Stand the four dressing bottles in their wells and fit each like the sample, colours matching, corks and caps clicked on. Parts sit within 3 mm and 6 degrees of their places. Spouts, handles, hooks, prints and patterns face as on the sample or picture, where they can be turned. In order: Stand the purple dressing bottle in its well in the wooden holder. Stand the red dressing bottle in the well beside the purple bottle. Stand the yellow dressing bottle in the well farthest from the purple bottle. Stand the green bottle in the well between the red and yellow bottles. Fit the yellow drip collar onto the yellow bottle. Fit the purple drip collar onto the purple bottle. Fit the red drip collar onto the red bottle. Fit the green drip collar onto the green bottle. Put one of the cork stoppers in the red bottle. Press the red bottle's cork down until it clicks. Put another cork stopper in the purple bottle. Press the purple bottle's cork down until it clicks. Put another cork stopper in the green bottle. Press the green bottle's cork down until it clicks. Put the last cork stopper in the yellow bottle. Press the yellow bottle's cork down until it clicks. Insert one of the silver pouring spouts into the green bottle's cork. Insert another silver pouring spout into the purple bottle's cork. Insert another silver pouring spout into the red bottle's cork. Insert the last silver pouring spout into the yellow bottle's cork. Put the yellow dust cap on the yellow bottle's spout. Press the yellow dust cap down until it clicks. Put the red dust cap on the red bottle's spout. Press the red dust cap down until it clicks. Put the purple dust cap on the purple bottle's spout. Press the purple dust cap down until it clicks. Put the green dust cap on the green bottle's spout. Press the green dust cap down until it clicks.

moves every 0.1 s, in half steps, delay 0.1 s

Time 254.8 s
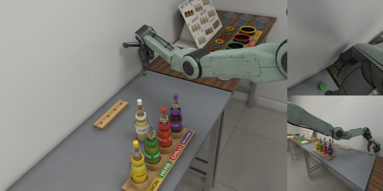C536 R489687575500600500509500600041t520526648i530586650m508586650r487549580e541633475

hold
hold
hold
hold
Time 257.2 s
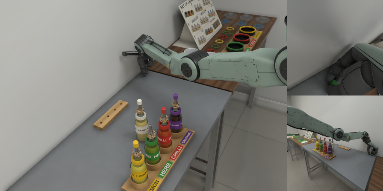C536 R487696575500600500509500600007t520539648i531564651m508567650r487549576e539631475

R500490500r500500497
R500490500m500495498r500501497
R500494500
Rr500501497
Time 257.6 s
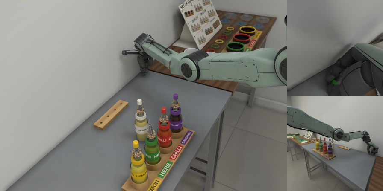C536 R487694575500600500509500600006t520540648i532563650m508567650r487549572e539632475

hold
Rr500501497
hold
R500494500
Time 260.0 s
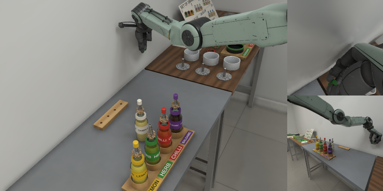C536 R487659575500600500509500600006t520540648i532563650m508567650r487552567e539599475

R500470500e500468497
R500468500e500468497
R500468500e500468497
R500476500e500468497
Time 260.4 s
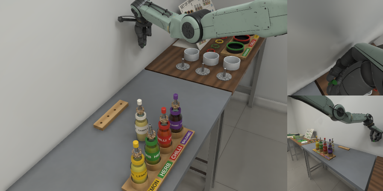C536 R487652575500600500509500600006t520540648i532563650m508567650r487552567e539592475

R500488500e500474500
Re502486499
hold
hold
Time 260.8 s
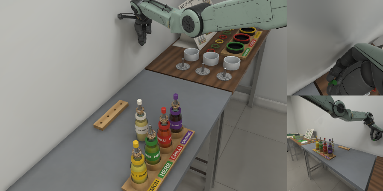C536 R487649575500600500509500600006t520540648i532563650m508567650r487552567e539587475

hold
R499498496
R500498483500496500500
R500498466502492499500
R501496453502490499500t500510498i498494498
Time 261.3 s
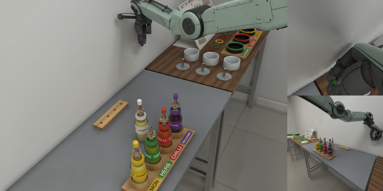C536 R487649574500600500507500600006t520540648i532563650m508567650r487552567e540590474

R504494446500490500500t500511497m500494497
R504496443498488501500t500513496i498493497
R503496437498484501500t501513496m500493497
R503496427499480498500i498493497
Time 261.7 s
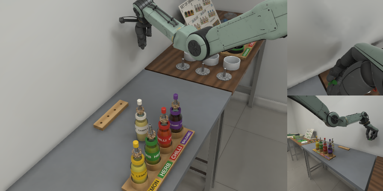C536 R488649562500600501499499600006t519540649i531562650m508567650r487552567e544606465

R503496417499478498500
R504494407500474500500
R504492397498470501500
R504494394497468500500
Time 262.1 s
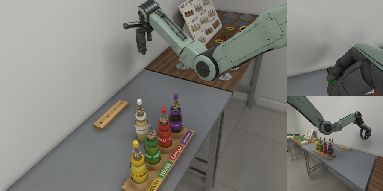C536 R488647545500600502482498598006t519540648i531562650m509567650r487552567e550620453

R504494394499466498500
R504494394497464500500
R504494394496462498500
R504494397496462498500
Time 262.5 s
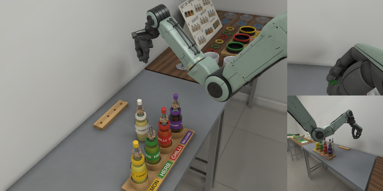C536 R490646521499600502458498591006t519540648i531562650m509567650r487552567e557631439

R502494398497464500500
R503494400497464500500
R503494400497462500500
R503494400497462500500
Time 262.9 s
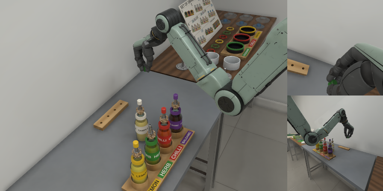C536 R491644498500600501434499575006t519540648i531562650m509567650r487552567e564637429

R503496400497464500500
R504496397497464500500
R504494397497462500500
R503494396499462498500
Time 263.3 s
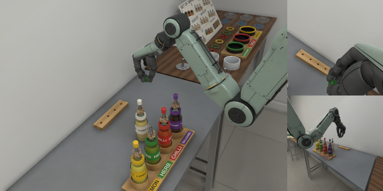C536 R492643476500600501416499554006t519540648i531562650m509567650r487552567e570641420

R502496394499464498500
R503496393497466500500
R504496394497468500500t502513496
R504496394497470500500
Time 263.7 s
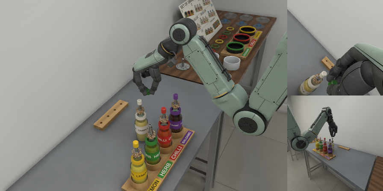C536 R493642450500600501404500527006t519540648i531562650m509567650r487552567e576644411

R502496394497470500500
R503498396497472500500
R502498401497476500500
R502502423497482500500
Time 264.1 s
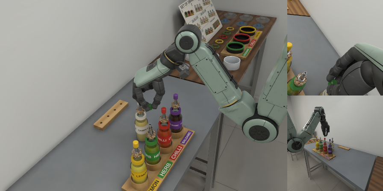C536 R494641430500600501400500508006t520540648i531562650m509567650r487552567e579645406

R501504448497490500500
R499504474498496501500
R499502491498498501500
hold
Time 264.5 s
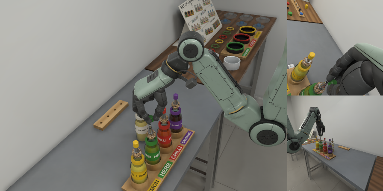C536 R494642417500600501400500499006t520540648i531562650m509567650r487552567e582646404

hold
R497506495
R494510487
R495510489
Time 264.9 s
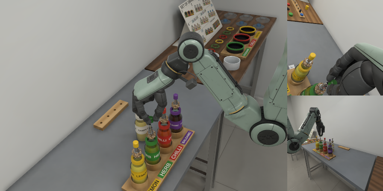C536 R494642417500600500400500499006t520540648i531562650m509567650r487552567e582646403

R498510497
R498510501
R501510502
R500510500
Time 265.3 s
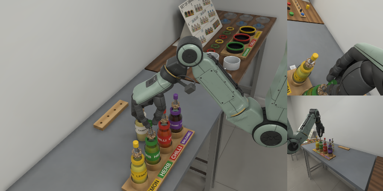C536 R493645415500600500400500499006t520540648i531562650m509567650r487552567e584646403

R500512500
R500512500
R500508500
R500504500
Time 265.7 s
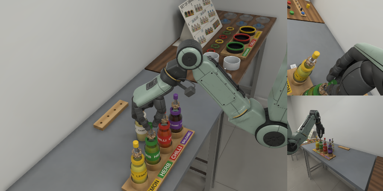C536 R493647415500600500400500499006t520540648i531562650m509567650r487552567e586646402

Rt502511497i498495498
Rt502510498m499494497
Rt502511497
Rt501510498i499495499m500495498
